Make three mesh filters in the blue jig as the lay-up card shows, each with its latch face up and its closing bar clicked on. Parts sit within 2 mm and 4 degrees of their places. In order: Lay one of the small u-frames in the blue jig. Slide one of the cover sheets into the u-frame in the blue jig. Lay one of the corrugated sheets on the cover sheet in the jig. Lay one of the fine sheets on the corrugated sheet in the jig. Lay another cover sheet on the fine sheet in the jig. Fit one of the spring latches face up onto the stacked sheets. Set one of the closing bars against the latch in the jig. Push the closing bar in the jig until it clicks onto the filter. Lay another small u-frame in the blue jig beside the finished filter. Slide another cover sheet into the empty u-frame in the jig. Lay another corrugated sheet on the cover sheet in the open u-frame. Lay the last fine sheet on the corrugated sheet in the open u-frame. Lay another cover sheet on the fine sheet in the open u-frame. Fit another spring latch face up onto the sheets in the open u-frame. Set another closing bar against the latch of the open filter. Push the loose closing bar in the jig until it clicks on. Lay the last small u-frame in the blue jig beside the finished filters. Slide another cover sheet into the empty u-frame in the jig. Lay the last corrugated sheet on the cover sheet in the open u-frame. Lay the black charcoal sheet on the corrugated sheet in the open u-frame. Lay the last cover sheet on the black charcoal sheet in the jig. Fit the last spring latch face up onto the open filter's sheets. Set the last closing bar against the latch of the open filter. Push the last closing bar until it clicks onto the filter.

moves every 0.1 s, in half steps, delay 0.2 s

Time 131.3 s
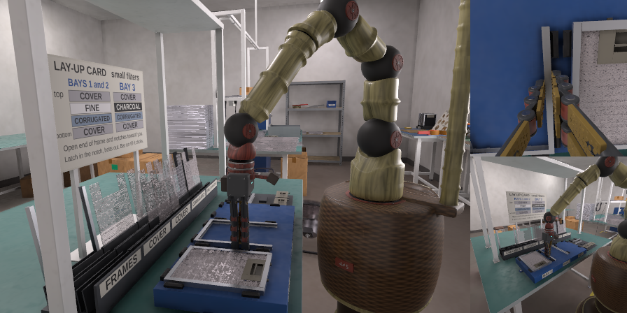C510 R504589432499600499478499402008e570446469

R500496502500500500511
hold
hold
R500498502
hold
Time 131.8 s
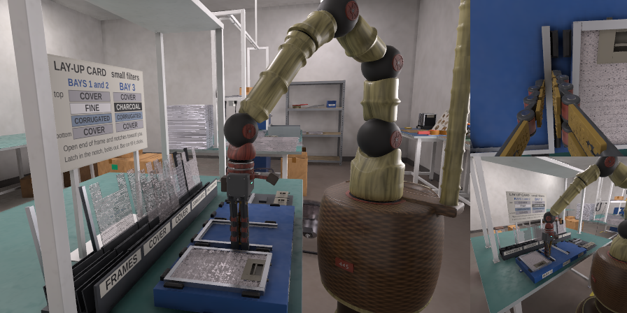C510 R503588432499600499478499402019e570446469

hold
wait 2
R502482502
R502462502
R500436502500498500500
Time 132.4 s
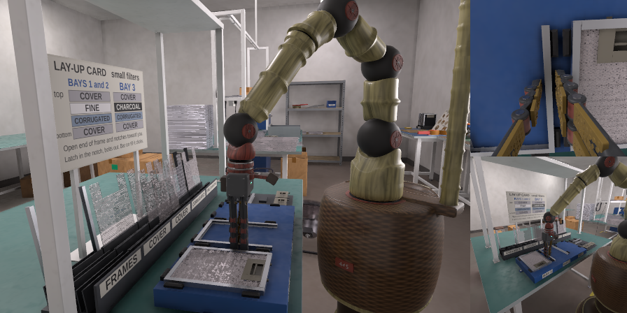C510 R503588432499600499478499402019e571445470

R498420502500494500500
R481408505502482502500
R464408509504468503500
R450424511504454501500
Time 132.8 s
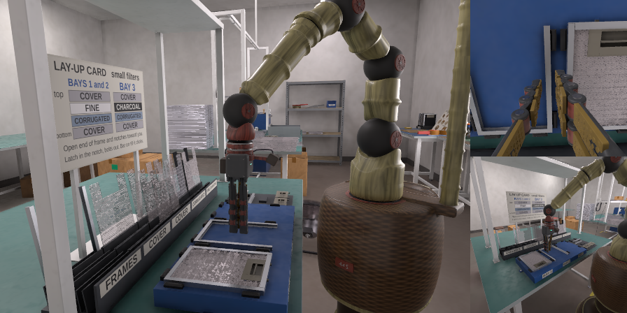C510 R501570432498600499487499401019e577440473

R442444512504448501500
R437458513506444503500
R439456513506444503503
R441454514504444503500
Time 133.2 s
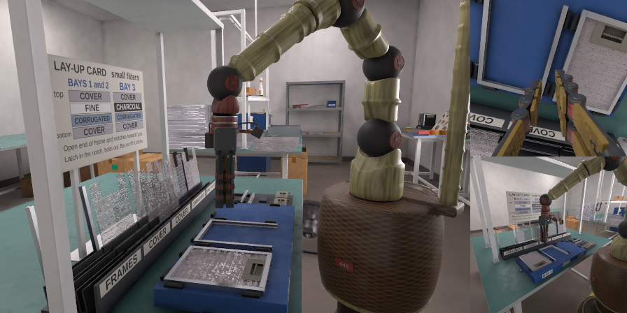C510 R490559434497600501520502402019e575438474

R442454512504444503500
R440456511505446505500
R440456511505446505500
R440456511503444505500
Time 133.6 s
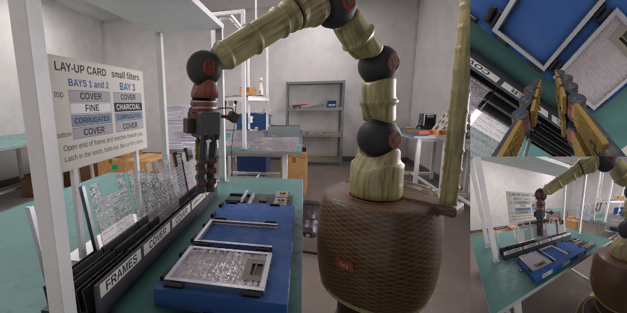C510 R475549437495600503561505421019e569439474

R439456513504444503504
R435456515504444503500
R425458515504446503500
R404468520502452500500
